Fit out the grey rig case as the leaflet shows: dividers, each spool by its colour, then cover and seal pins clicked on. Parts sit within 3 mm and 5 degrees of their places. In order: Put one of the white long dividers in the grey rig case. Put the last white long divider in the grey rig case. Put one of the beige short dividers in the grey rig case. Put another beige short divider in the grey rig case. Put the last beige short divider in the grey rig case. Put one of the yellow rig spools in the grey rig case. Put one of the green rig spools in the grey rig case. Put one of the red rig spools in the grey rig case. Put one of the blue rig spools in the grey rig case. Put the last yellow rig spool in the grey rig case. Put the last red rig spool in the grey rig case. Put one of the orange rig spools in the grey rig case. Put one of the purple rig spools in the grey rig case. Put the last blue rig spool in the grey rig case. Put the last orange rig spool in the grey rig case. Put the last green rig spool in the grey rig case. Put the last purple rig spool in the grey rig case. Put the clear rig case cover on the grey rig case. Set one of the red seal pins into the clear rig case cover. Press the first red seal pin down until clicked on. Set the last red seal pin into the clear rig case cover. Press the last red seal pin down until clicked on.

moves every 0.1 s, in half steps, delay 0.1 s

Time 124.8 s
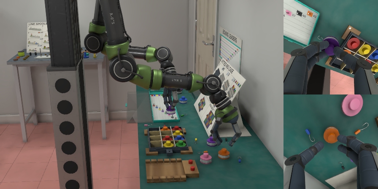C519 R581664582500600500413500549028t500477645i512522647m488522646e483586584 L533654654500600501538501407009t500513644i512488646m488487646e447583701

L457528340497516500500
L466534365497514500500
L472534396497510500500
L483524435
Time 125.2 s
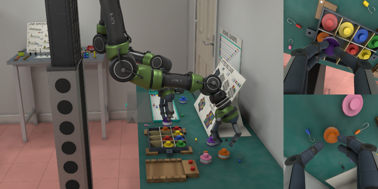C519 R581664582500600500413500549028t500477645i512522647m488522646e483586584 L527658630500600501530501405009t500513644i512488646m488487646e457585703

L489514467497504500500
hold
Lt500493498i500509497m500508497
hold
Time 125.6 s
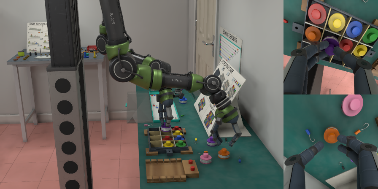C519 R581664582500600500413500549028t500477645i512522647m488522646e483586584 L526660624500600500528500404009t500513644i512488646m488487646e461586701

hold
L499508499504500502500m500507497
L500516497510500502500
L500522497
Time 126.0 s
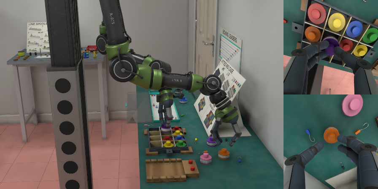C519 R581664582500600500413500549028t500477645i512522647m488522646e483586584 L526661624500600501528501404010t500514645i512488647m488487646e461586701

L501522499
L500526500
L499530501
L499534501
